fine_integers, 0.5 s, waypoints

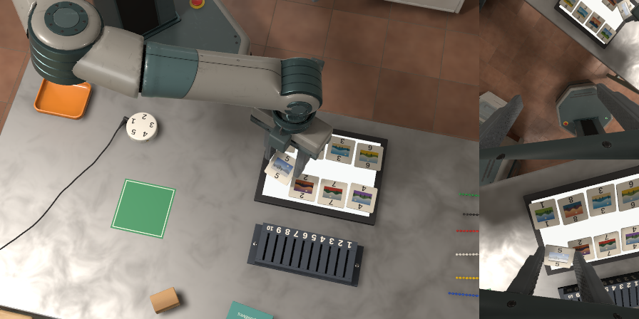R 720 -48 68, 3 -4 -100, 92 39 1, 49. L 559 173 273, 0 0 -100, 0 -100 0, 128. Camera 1091 -371 1248, -33 20 -92, 54 84 -1
71965,-4828,6804,17096,25813,-334,4948,55886,17250,27264,-31413,2,39,12800

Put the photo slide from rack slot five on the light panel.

69051,-3450,4204,10628,25281,-2306,4223,55889,17193,27274,-31410,0,25,12800
